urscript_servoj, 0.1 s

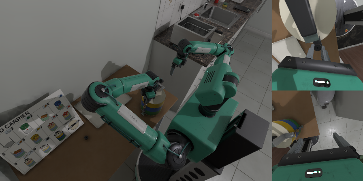R joints 106 78 -83 135 -71 103 -118, 367 -340 251, 0 1 -100, -5 -100 -1, 110. L joints 120 15 -107 122 -69 68 160, 381 -10 188, 0 0 -100, -88 48 0, 24. Torso joints 576. Base. Camera 93 538 1034, 36 -52 -78, -76 -65 8
servoj([1.8581, 1.3687, -1.4496, 2.3619, -1.2358, 1.8025, -2.0594]) # right
rq_move(1) # right
servoj([2.0963, 0.2639, -1.8731, 2.1354, -1.2021, 1.1928, 2.7889]) # left
rq_move(198) # left
set_torso([0.576])
set_base([0.000, 0.000, 0.0000])

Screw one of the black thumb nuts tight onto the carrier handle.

servoj([1.8573, 1.3680, -1.4501, 2.3605, -1.2363, 1.8022, -2.0603]) # right
servoj([2.0892, 0.2603, -1.8829, 2.1369, -1.2185, 1.1840, 2.7948]) # left
rq_move(254) # left
set_base([0.000, 0.000, 0.0003])
